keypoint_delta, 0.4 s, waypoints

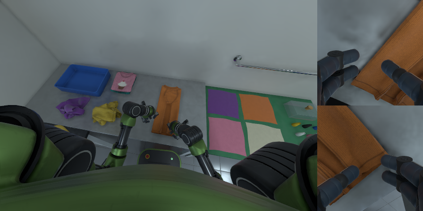R 94 729 187, -7 99 8, 63 10 -77, 27, tips 0 -23 145, 12 22 147, -12 22 147. L -55 717 276, 7 100 3, 93 -7 37, 28, tips 0 23 146, 12 -22 146, -12 -22 146. Base. Head 5 62. Camera 784, 0 88 47, 100 0 0

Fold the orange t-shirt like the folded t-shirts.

R502504500498499504501500495t500500500i500500500m500500500 L518515430498499510513501500t500500500i500500500m500500500 B500500500
